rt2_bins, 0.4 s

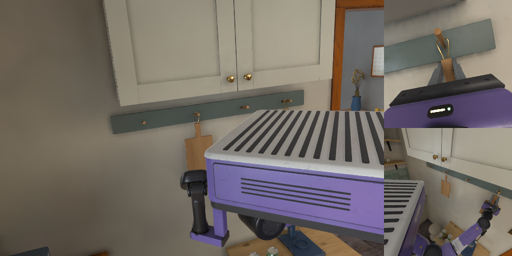R 375 -800 1531, 68 -67 31, -70 -71 0, 28. Camera 97 776 1888, 48 -84 -26, -88 -47 -9

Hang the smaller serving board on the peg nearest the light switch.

0 128 128 127 128 128 128 117
